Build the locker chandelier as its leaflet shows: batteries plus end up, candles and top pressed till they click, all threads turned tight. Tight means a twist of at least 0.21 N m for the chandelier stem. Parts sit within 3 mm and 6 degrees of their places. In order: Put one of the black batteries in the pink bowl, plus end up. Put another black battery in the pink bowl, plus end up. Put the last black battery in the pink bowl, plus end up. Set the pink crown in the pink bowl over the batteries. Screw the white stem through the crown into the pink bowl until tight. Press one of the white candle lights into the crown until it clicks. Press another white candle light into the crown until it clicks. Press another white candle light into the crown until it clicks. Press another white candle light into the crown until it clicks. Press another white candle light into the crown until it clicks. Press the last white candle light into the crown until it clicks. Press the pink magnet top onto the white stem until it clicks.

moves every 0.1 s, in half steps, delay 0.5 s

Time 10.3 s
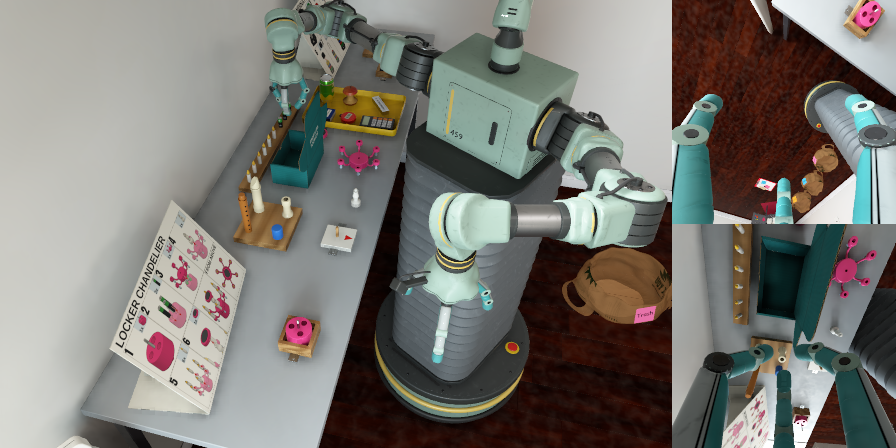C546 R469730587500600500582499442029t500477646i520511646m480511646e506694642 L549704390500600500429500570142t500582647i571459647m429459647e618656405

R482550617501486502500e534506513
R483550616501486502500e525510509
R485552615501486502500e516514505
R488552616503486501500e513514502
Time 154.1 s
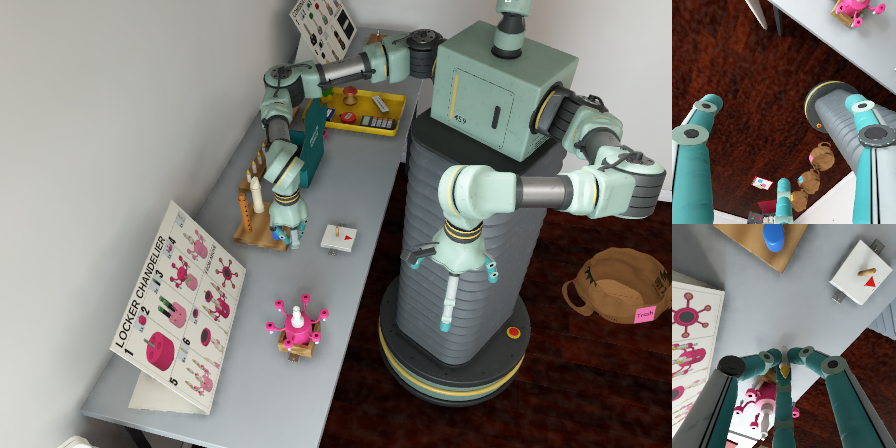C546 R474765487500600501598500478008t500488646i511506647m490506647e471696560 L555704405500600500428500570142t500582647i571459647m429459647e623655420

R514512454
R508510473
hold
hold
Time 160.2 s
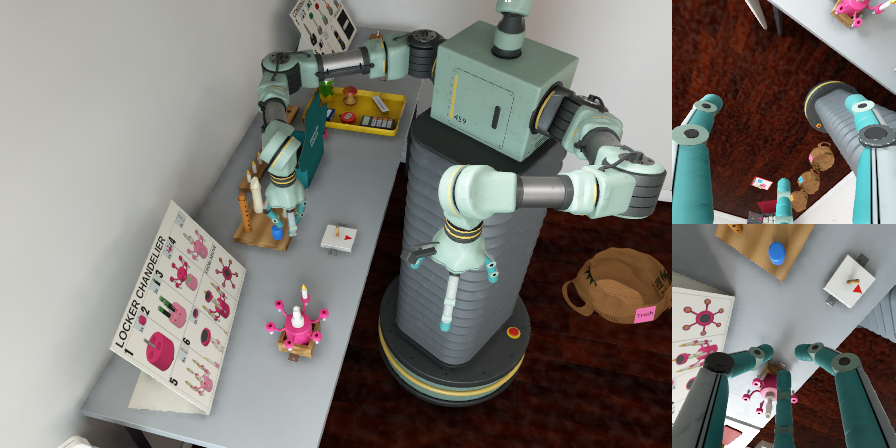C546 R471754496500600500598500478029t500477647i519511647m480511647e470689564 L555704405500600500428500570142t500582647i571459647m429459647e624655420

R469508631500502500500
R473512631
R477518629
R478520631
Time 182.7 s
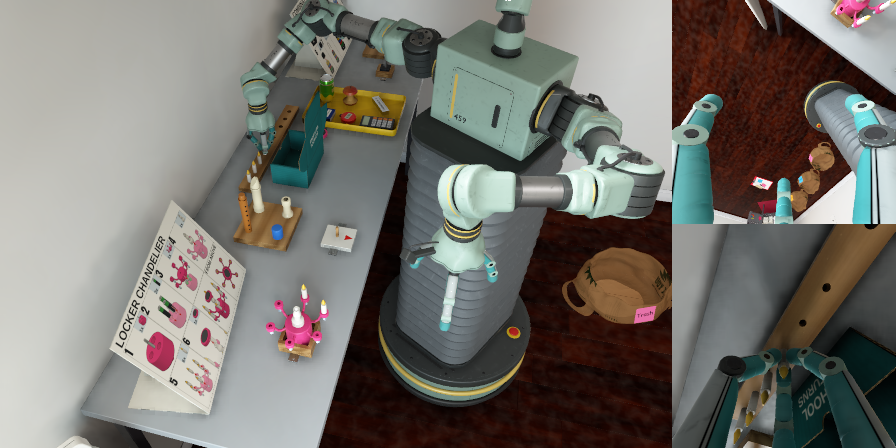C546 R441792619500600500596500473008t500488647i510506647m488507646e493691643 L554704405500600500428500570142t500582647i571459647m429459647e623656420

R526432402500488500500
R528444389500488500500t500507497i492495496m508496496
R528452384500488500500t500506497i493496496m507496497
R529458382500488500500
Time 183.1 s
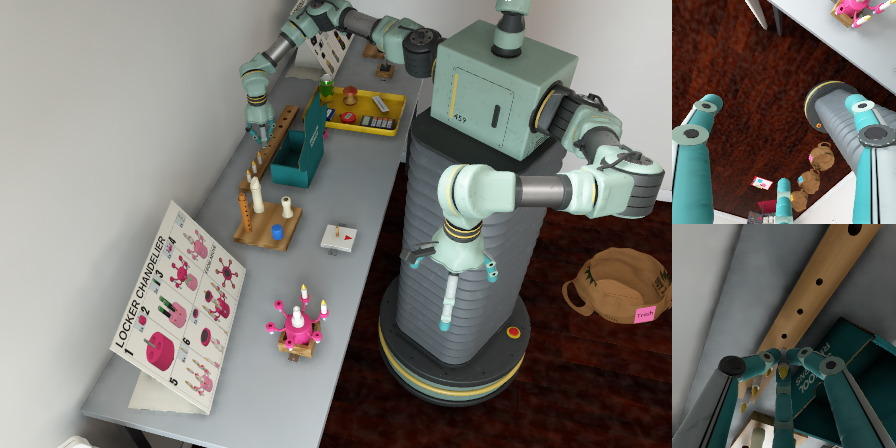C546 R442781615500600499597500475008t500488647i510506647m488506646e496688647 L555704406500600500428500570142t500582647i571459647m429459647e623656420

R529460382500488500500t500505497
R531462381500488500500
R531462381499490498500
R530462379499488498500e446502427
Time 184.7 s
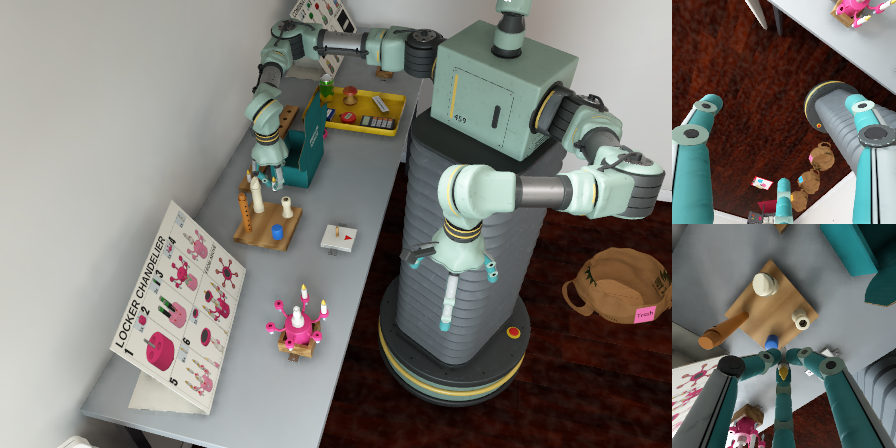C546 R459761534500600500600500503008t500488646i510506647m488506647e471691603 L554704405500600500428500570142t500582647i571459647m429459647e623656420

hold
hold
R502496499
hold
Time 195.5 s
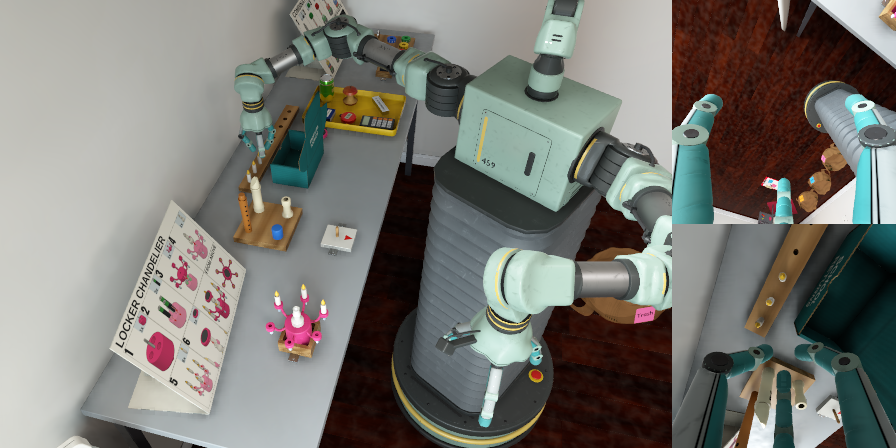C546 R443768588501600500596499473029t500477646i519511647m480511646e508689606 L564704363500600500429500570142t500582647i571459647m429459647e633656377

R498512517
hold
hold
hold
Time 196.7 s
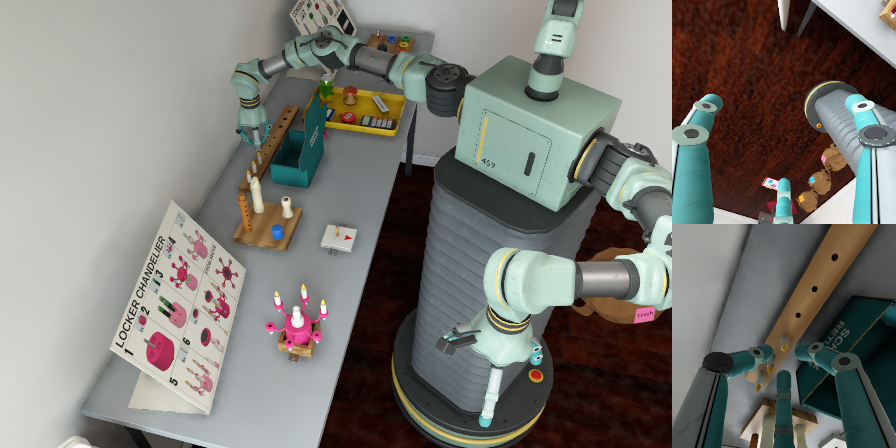C546 R437781608500600500596500473029t500477646i519511647m480511646e501692598 L564704363500600500429500570142t500582647i571459647m429459647e633656377

R504514500
hold
hold
hold
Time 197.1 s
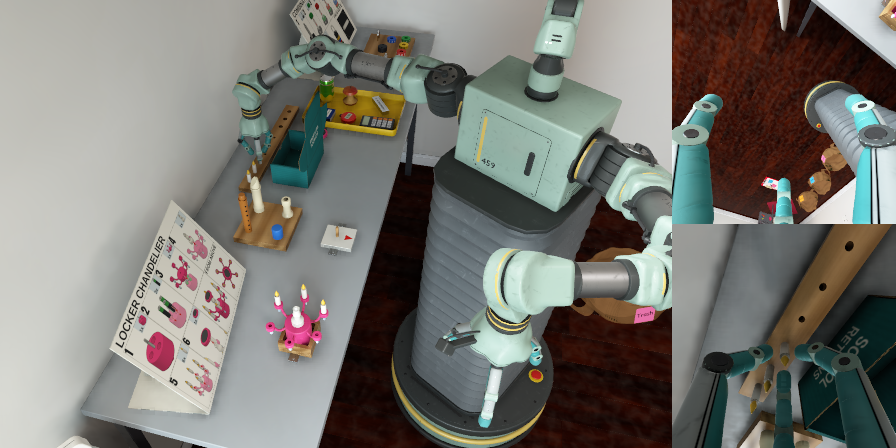C546 R437790608500600500596500473029t500477646i519511647m480511646e498695594 L564704363500600500429500570142t500582647i571459647m429459647e633656377

hold
Rt500503500i497498500m503499500
Rt500504500i496498500m503498500
Rt500504500i496498500m503498500
Rt500504500i496497500m503498500
Rt500504500i496497500m504498500
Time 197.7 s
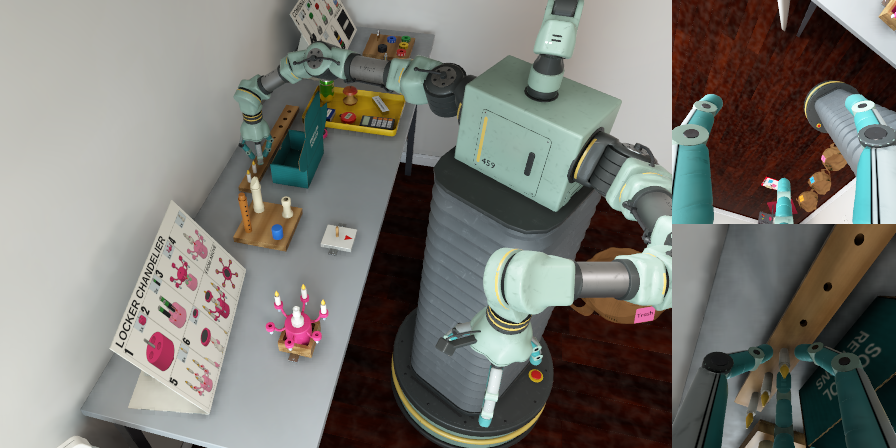C546 R438794608500600500596500473029t500477646i519511647m480511646e496698591 L564704363500600500429500570142t500582647i571459647m429459647e633656377

Rt500504500i496497500
Rt500504500i495498500m504498500
Rt500504500i495498500m504498500
Rt500504500i495498500m504498500
Rt500500499i498499499m501500500
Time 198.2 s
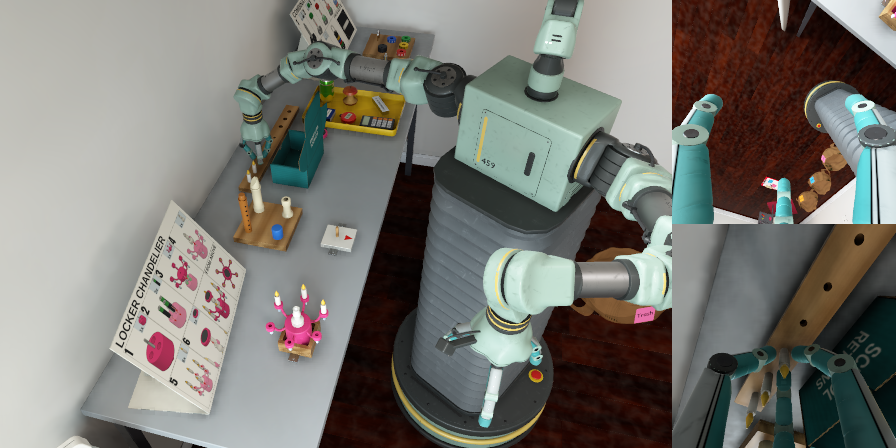C546 R438794608500600500596500473021t500482646i515509647m483509646e496698591 L564704363500600500429500570142t500582647i571459647m429459647e633656377

Rt500503498i494497496m505497497
Rt500506497i490494494m509495495
Rt500507497i490494494m509495494
Rm509495495
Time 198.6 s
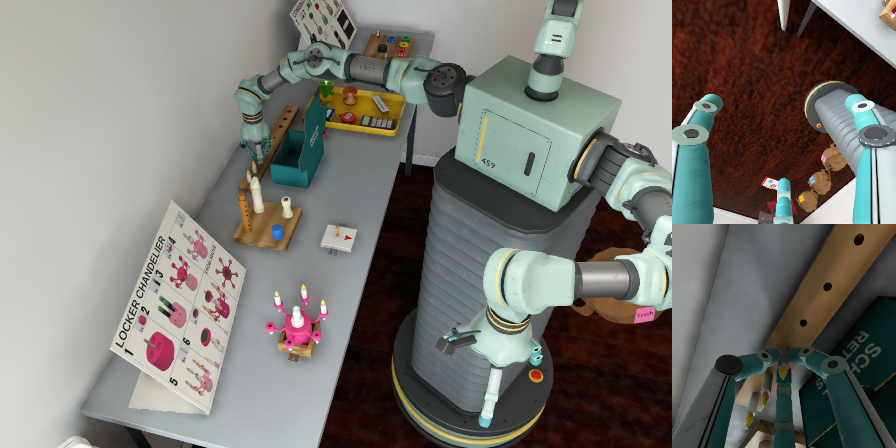C546 R438794608500600500596500473011t500487646i511506647m487507647e496698591 L564704363500600500429500570142t500582647i571459647m429459647e633656377

R502494499i491495495
R502484499
R504470498
R506448494
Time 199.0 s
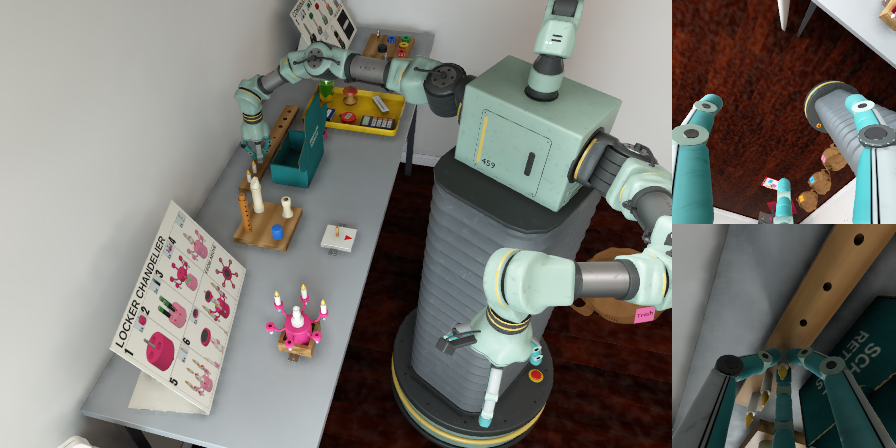C546 R438794608500600500596500473008t500487646i509505646m488507646e496698591 L564704363500600500429500570142t500582647i571459647m429459647e633656377

R513432486
R523418467499500498500
R532412446
R538414420
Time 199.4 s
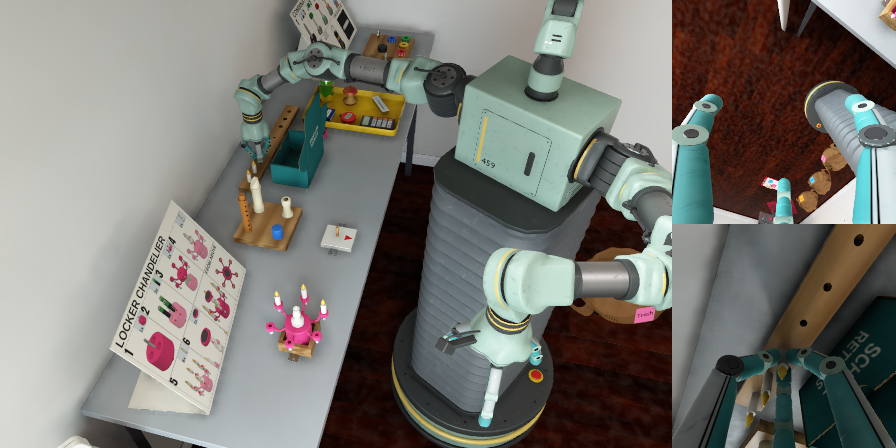C546 R437793608500600500596500473008t500488646i509505646m488506646e496698591 L564704363500600500429500570142t500582647i571459647m429459647e633656377

R541422405
R543434390
R543444383500498500500
R542454377
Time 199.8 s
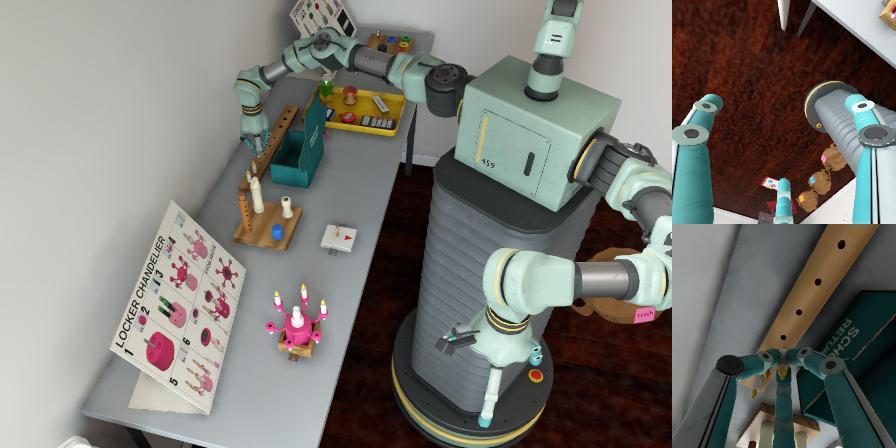C546 R440782604500600500596500473008t500488646i509505646m488506646e504690602 L564704363500600500429500570142t500582647i571459647m429459647e633656377

R541458375
R539462374
R538466373
R535468372
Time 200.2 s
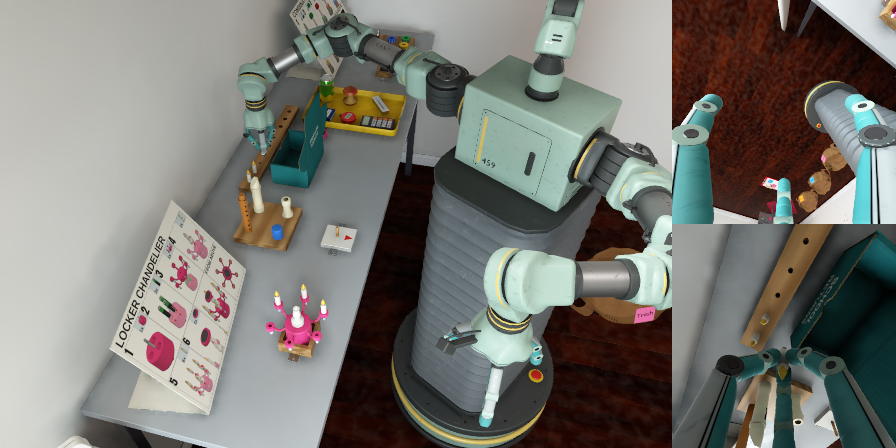C546 R445770590500600500596500473008t500488646i509505646m488506646e510688607 L564704363500600500429500570142t500582647i571459647m429459647e633656377

R531470369500498500500
R527470369
R523472367
R517472368
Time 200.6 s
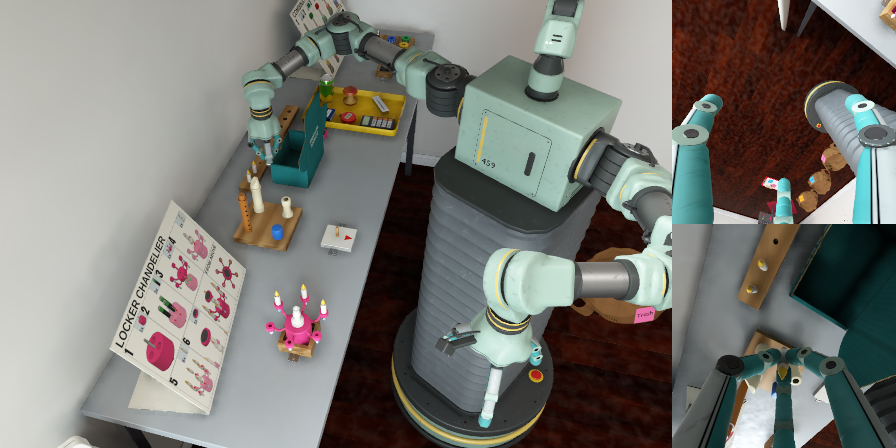C546 R452763568500600500596500474008t500488646i509505646m488506646e509687607 L564704363500600500429500570142t500582647i571459647m429459647e633656377

R511472366499498498500e436502407 Le494500501
R505472367
R500472366
R495476366
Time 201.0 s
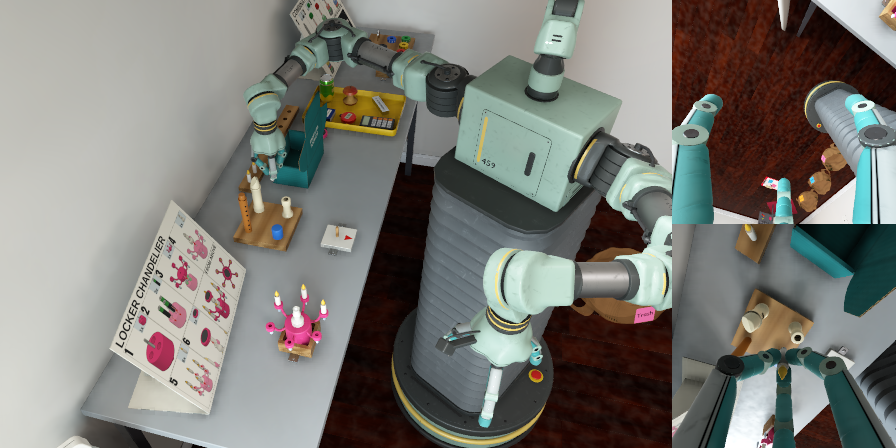C546 R457758546500600501597500474008t500488646i509505646m488506646e502688599 L564704363500600500429500570142t500582647i571459647m429459647e633656377

R491480366498498501500
R489486367
R489492367
R493500365
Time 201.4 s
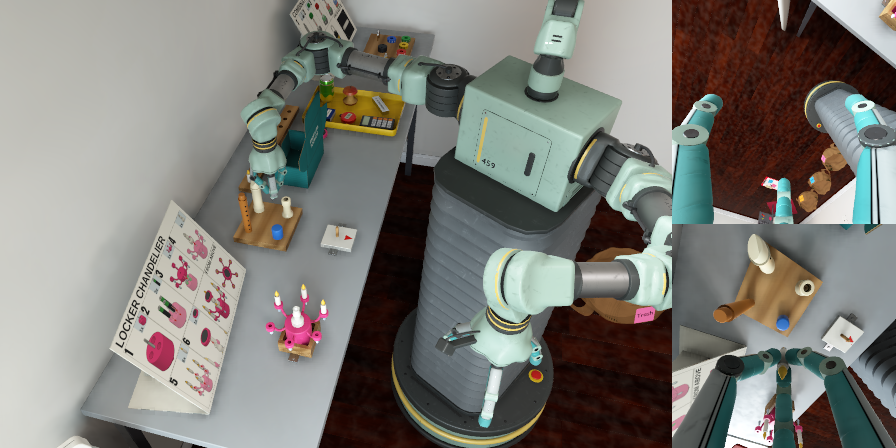C546 R459753522501600500597500475008t500488646i509505646m488506646e491689585 L564704363500600500429500570142t500582647i571459647m429459647e633656377

R495506366
R503516367
R509524370t500507497i491496495m508495496
R517534372499498503500
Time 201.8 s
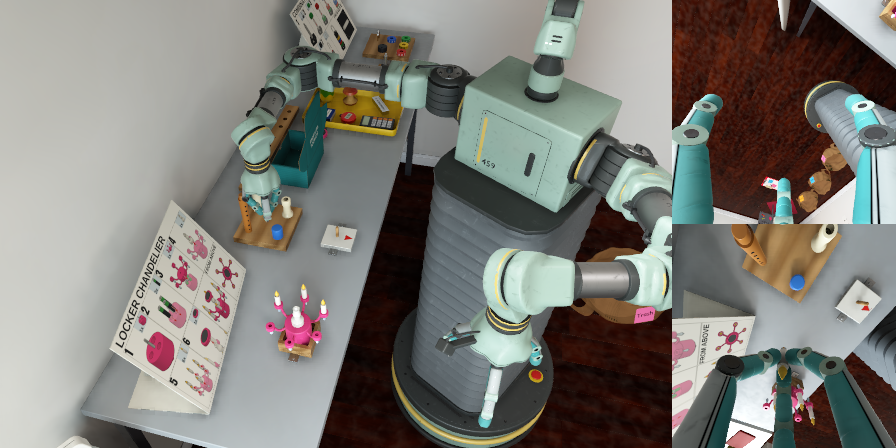C546 R457750499501600500597499476008t500488646i509505646m488506646e482688565 L564704363500600500429500570142t500582647i571459647m429459647e633656377

R521538375
R525544382
R525548391
R525546407
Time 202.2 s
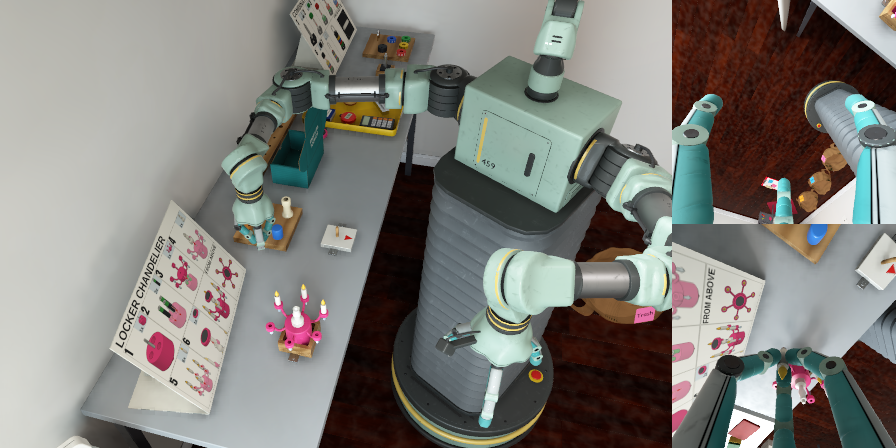C546 R455751475501600500597499476008t500488646i509505646m488506646e478689542 L564704363500600500429500570142t500582647i571459647m429459647e633656377

R523544426
R517536452
R512530473
R505516488
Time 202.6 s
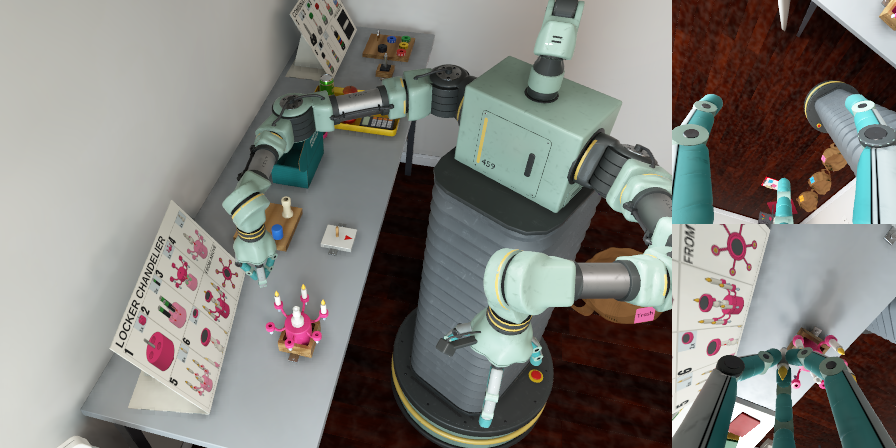C546 R458760450500600500597500477008t500488646i509505646m488507646e481695515 L564704363500600500429500570142t500582647i571459647m429459647e633656377

hold
hold
R504498503
hold
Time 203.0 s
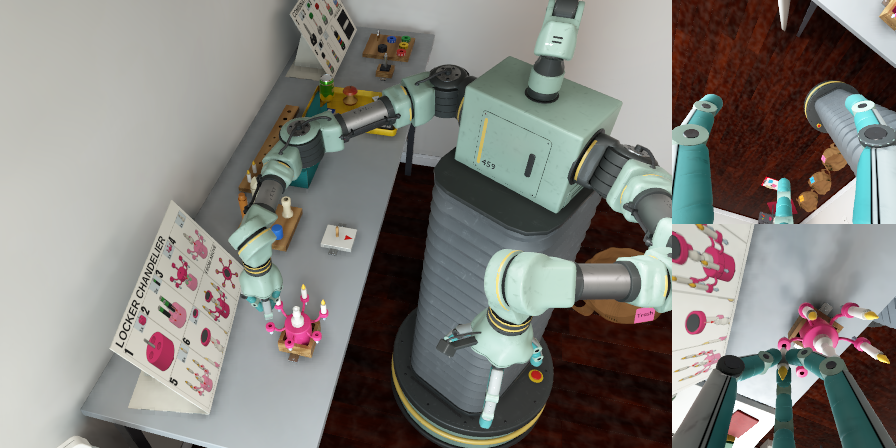C546 R461767438500600500597500477008t500488646i509505646m488507646e485699505 L564704362500600500429500570142t500582647i571459647m429459647e633656377

hold
R501500506
R500504509
R501508511
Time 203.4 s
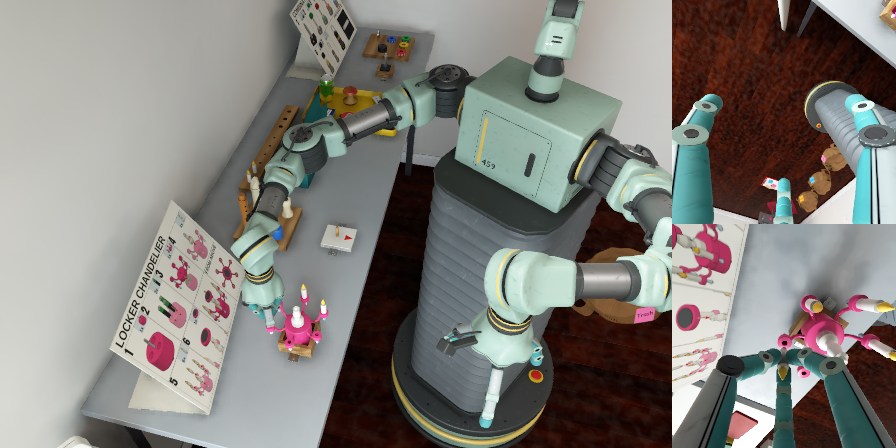C546 R462769436500600500597500477008t500488646i509505646m488507646e486700503 L564704363500600500429500570142t500582647i571459647m429459647e633656377

R502510508
R503508505
R502508504
R501506502
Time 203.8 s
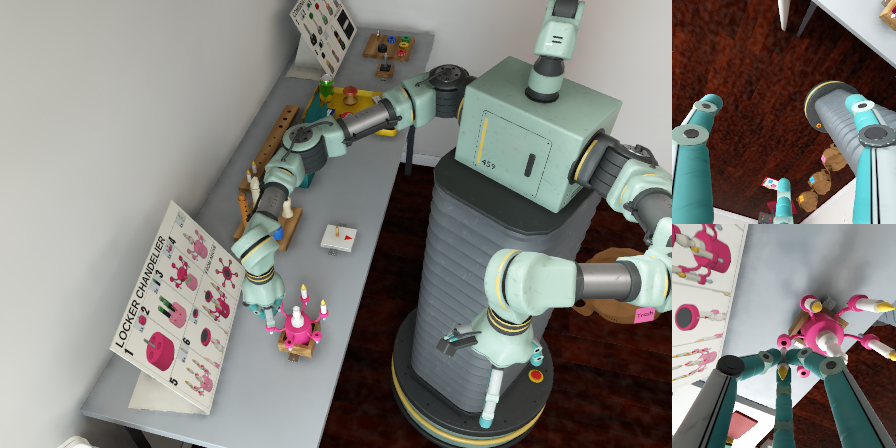C546 R462769437500600500597500477008t500488646i509505646m488507646e486700503 L564704362500600500429500570142t500582647i571459647m429459647e633656377

R501506502
R501506502
R501508502
hold
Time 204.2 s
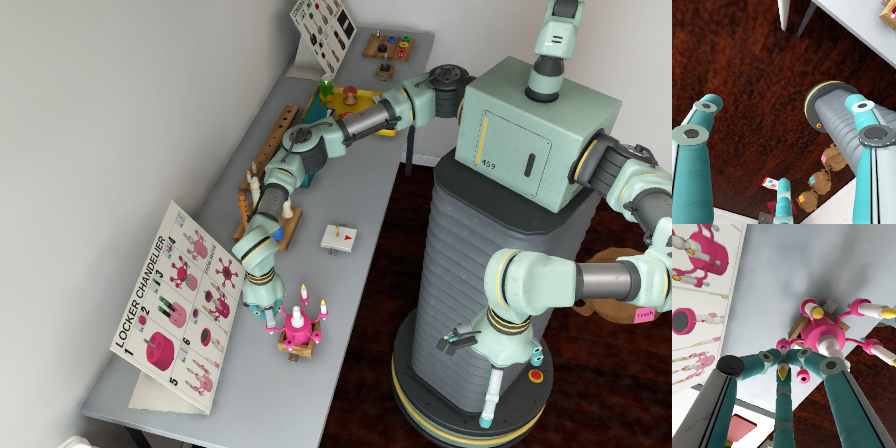C546 R462772437500600500597500477008t500488646i509505646m488507646e486702504 L564704363500600500429500570142t500582647i571459647m429459647e633656377

hold
hold
R500504504
R498506505
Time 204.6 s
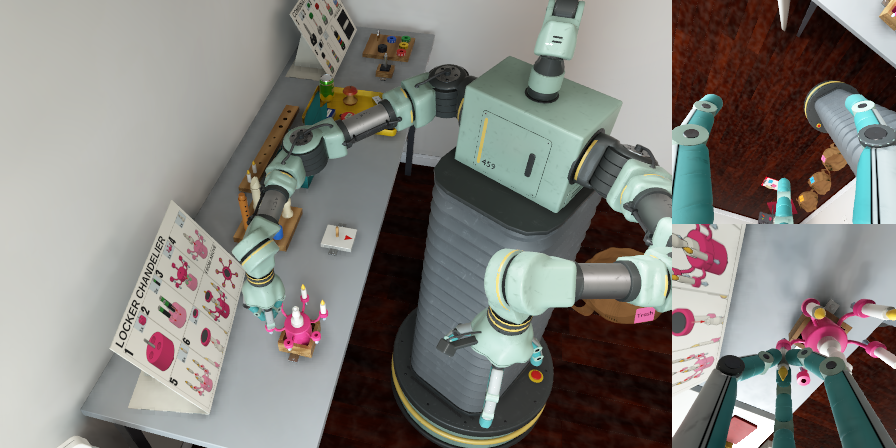C546 R462773437500600500597500477008t500488646i509506646m488507646e486702504 L564704363500600500429500570142t500582647i571459647m429459647e633656377

R499510507i492495496
R501514506
R501516506
R502518504
R502516504502498499500
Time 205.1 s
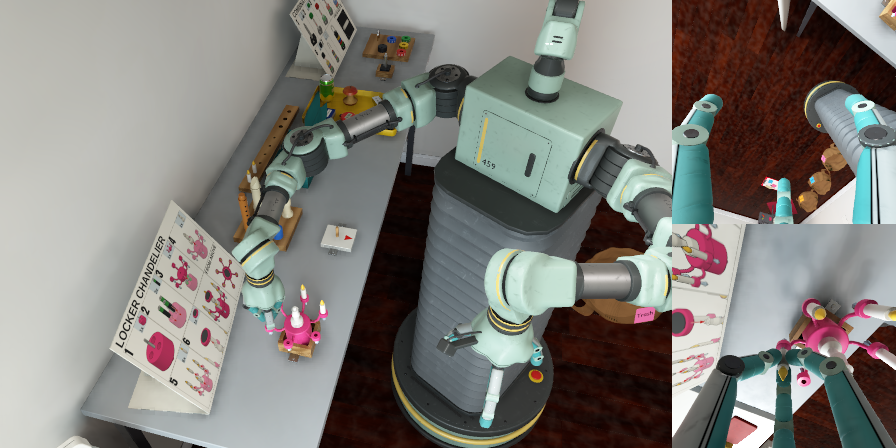C546 R461773437500600500597500477008t500488646i509506646m488507646e486703503 L564704363500600500429500570142t500582647i571459647m429459647e633656377

hold
hold
hold
hold
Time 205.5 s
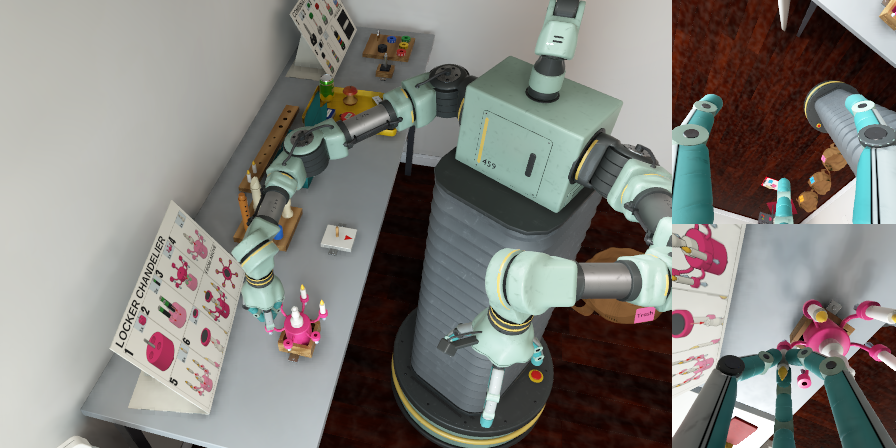C546 R461774437500600499597500477008t500488646i509505646m488506646e486703503 L565704363500600500429500570142t500582647i571459647m429459647e633656377

R504502507t500503499i496497498m504497498
R506496506t500501500i499500500m501500500
R506484506t500499500i501501500m499501500
R505472504t500497500i503502500m498501500
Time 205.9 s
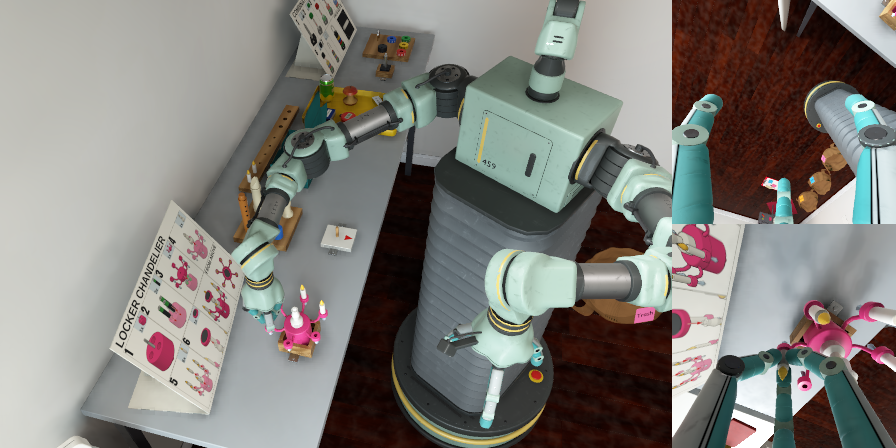C546 R461775437500600500597500478008t500488646i509505646m488507646e487704503 L564704363500600500429500570142t500582647i571459647m429459647e633656377

R503450505t500496499i503502499m497502499
R502430508t500492500i509505500m493504500
R497416531t500493500m494503500
R493414558m496502501
R484428593500502500500
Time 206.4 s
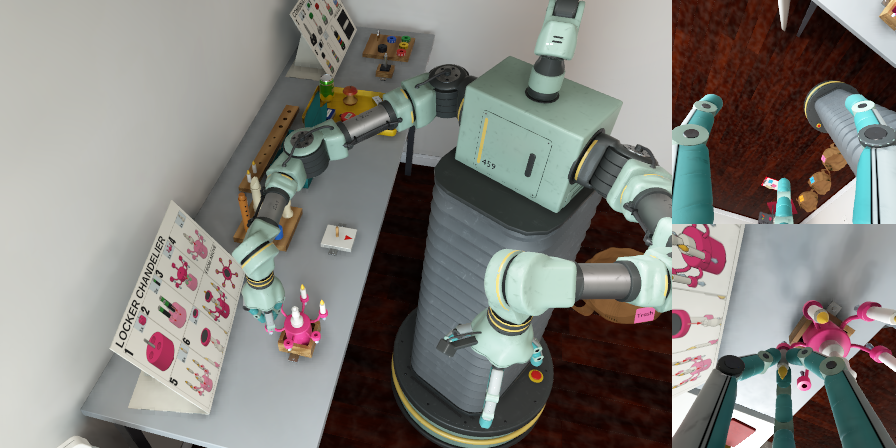C546 R462774438500600500597500478011t500487646i511506647m487508646e486703504 L564704362500600500429500570142t500582647i571459647m429459647e633656377

R481448615
R478470631t500499500
R479484632
R480494634
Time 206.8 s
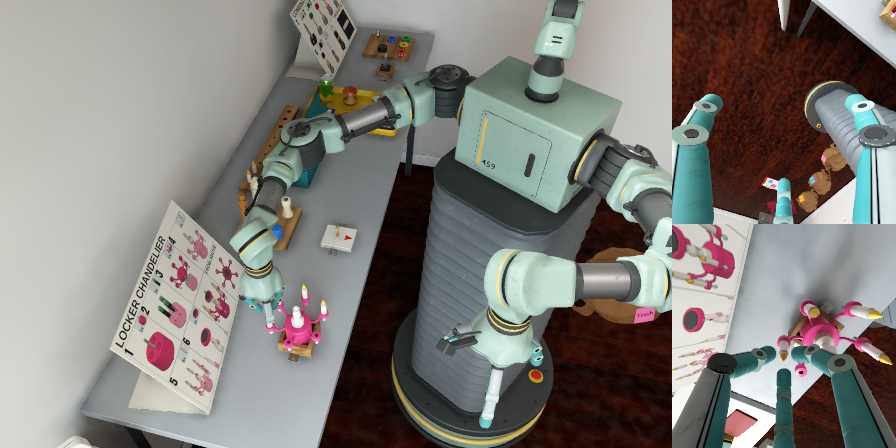C546 R461765439500600500597500478025t500480646i517510647m482510646e484697506 L564704363500600500429500570142t500582647i571459647m429459647e633656377

R479498632502502499500
R478500635
R479502632
R480500634
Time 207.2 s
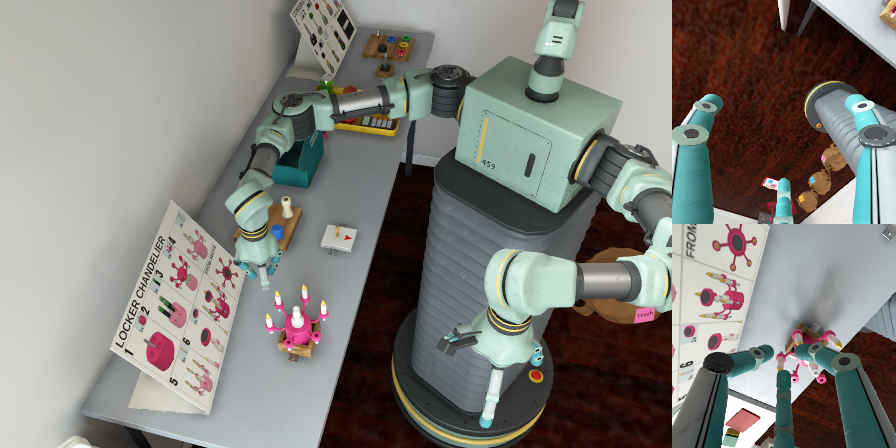C546 R458755457499600500597500477029t500478646i520512647m480511647e479691525 L564704363500600500429500570142t500582647i571459647m429459647e633656377

R479498632
R479494632
R479490632500502500500
R479486632
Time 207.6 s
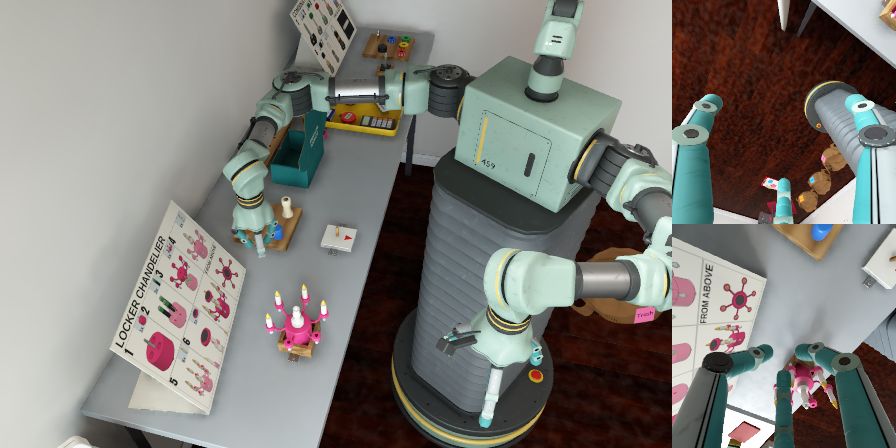C546 R454754480500600500597500476030t500477646i520512647m480511647e478690547 L564704363500600500429500570142t500582647i571459647m429459647e633656377

R479484632
R479488632
R479492632502502499500
R479500632
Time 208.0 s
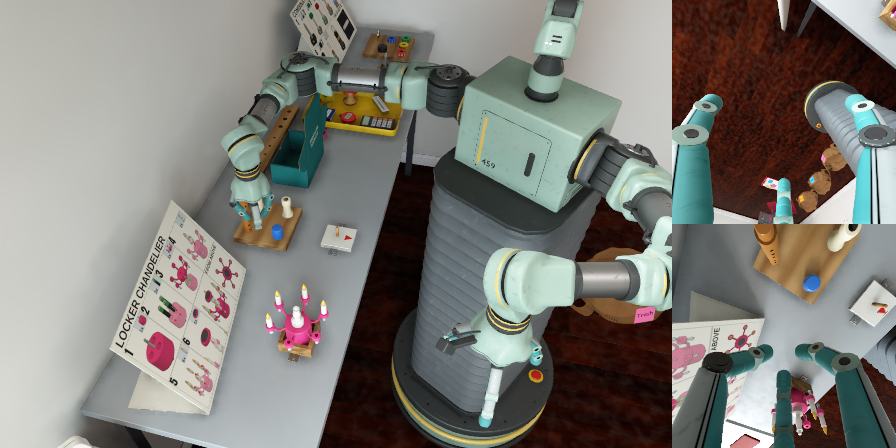C546 R450755503500600500597500476030t500477646i520512647m480511647e483690566 L564704363500600500429500570142t500582647i571459647m429459647e633656377

R480506631
R482518630
R481526629
R482536626500502500500
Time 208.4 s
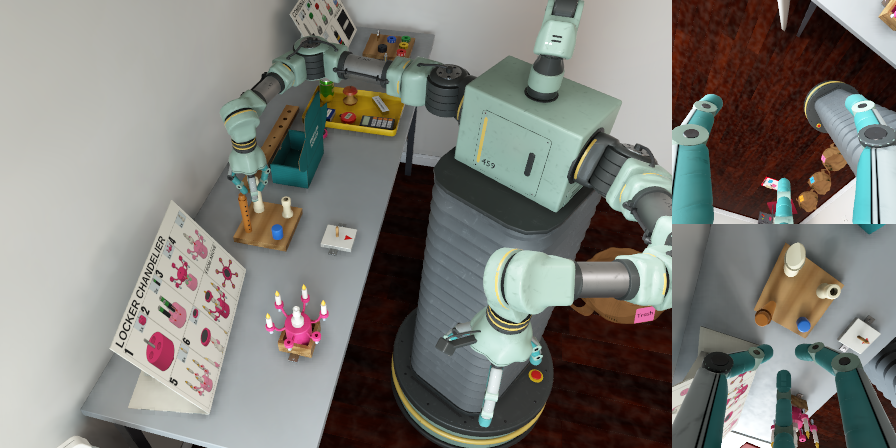C546 R446753527500600500597500475030t500477646i520512647m480511647e490689582 L564704363500600500429500570142t500582647i571459647m429459647e633656377

R481542624
R482550621
R484554620
R484556613
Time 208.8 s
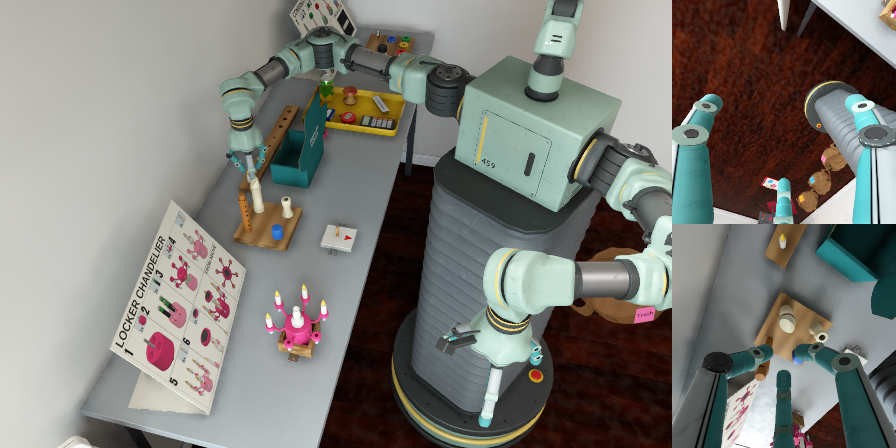C546 R442754550501600500597499474030t500477646i520512647m480511647e497688594 L564704363500600500429500570142t500582647i571459647m429459647e633656377

R487556605501502502500
R489554588
R491548571
R495538549
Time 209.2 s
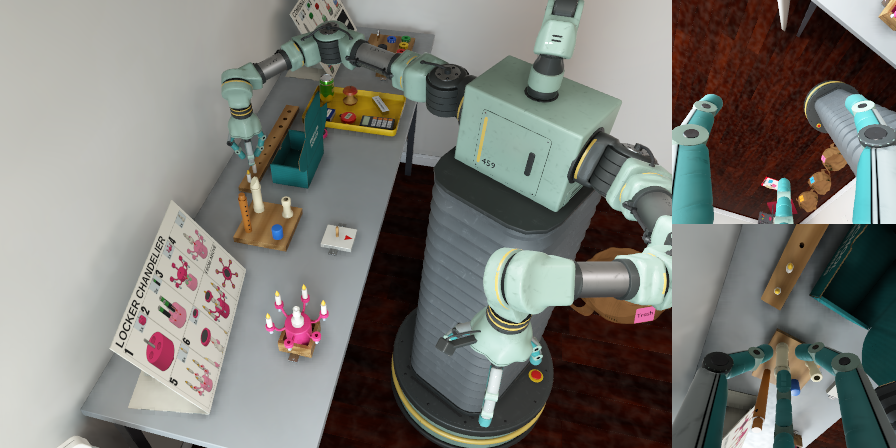C546 R438763574501600500596499474030t500477646i520512647m480511647e502689599 L564704363500600500429500570142t500582647i571459647m429459647e633656377

R499528532
R501516515
hold
hold
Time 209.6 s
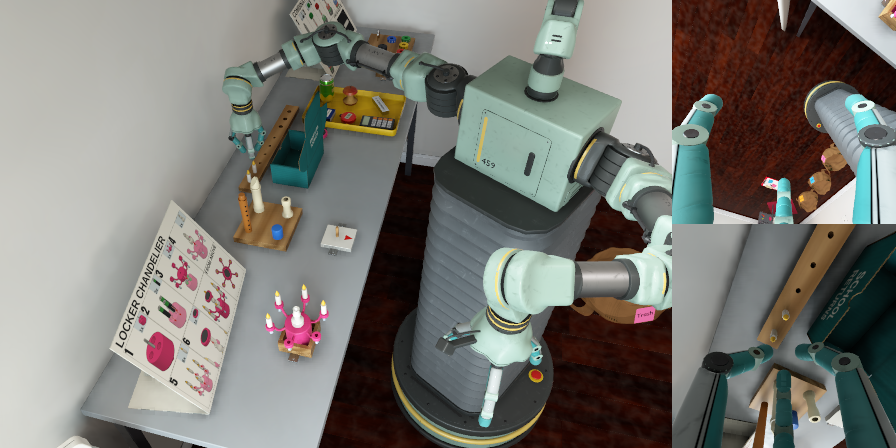C546 R435774592501600500596499473030t500477646i520512647m480511647e501690598 L564704363500600500429500570142t500582647i571459647m429459647e633656377

hold
R504506500
R504516498
R504534498501500502500
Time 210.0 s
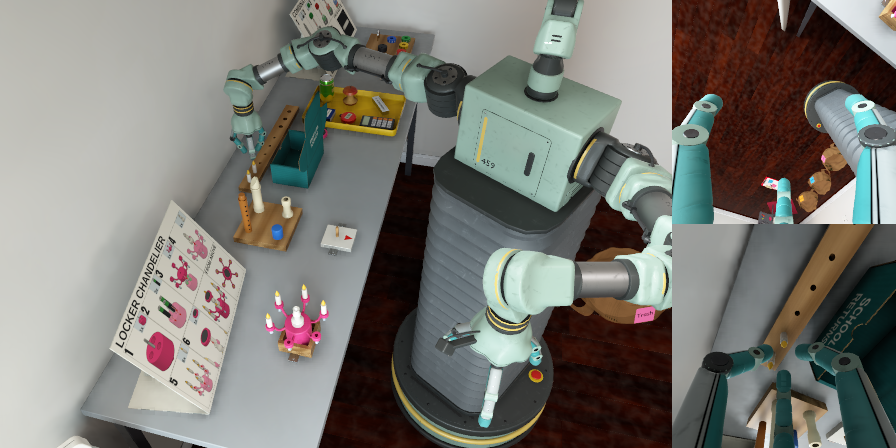C546 R434779597501600500596499473030t500477646i520512647m480511647e499692596 L564704363500600500429500570142t500582647i571459647m429459647e633656377

R504544495
R504552498499500503500
R504550498
R503542501
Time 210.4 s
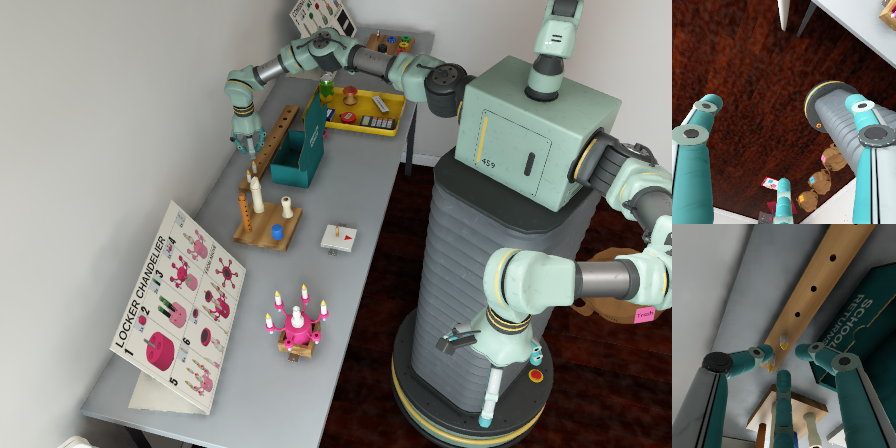C546 R434780597501600500596499473030t500477646i520512647m480511647e499692596 L564704363500600500429500570142t500582647i571459647m429459647e633656377

R504528500
R504514500
hold
hold
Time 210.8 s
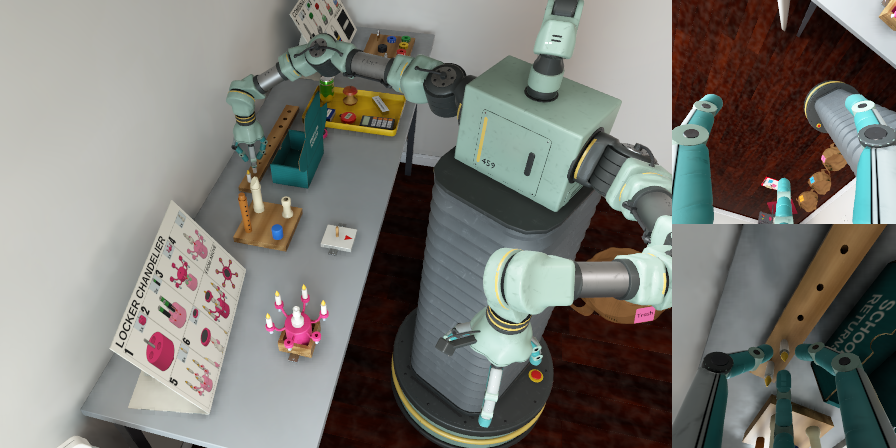C546 R434789597500600500596500473030t500477646i520512647m480511647e496696592 L564704363500600500429500570142t500582647i571459647m429459647e633656377

hold
R502496499t500503501i496497500m504498500
Rt500504501i495497500
Rt500504500i495497500m505498500
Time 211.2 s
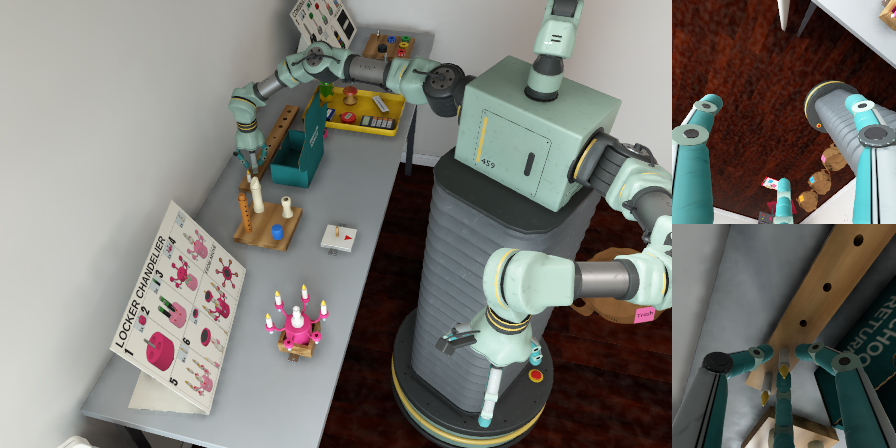C546 R434794597500600500596500473030t500477646i520512647m480511647e495698591 L564704363500600500429500570142t500582647i571459647m429459647e633656377

Rt500506500i495497500m505498500
Rt500506500i495497500m504497500
Rt500505500i495497500m504497500
Rt500506500i495497500m505497500
Rt500506500i494497500m505497500
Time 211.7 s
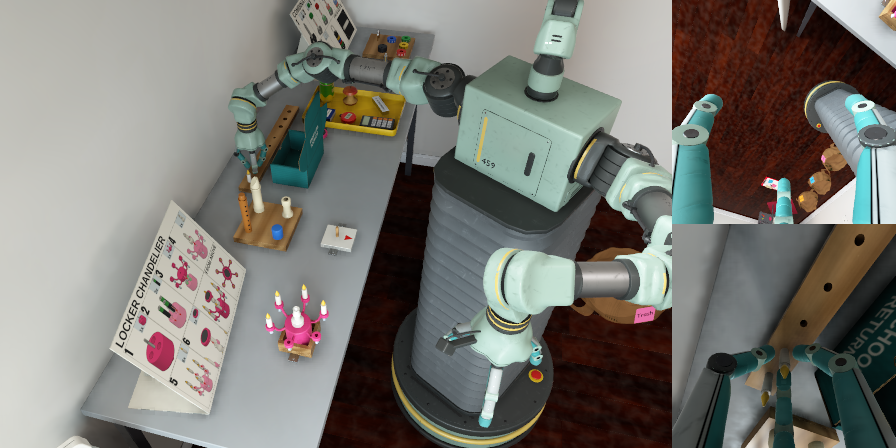C546 R434794597499600500596501473021t500481647i516509647m484509647e495698590 L564704363500600500429500570142t500582647i571459647m429459647e633656377

Rt500502499i496498498m503499498
Rt500504497i492496495m507496495
Rt500507495i488493492m511494493
Ri489494493
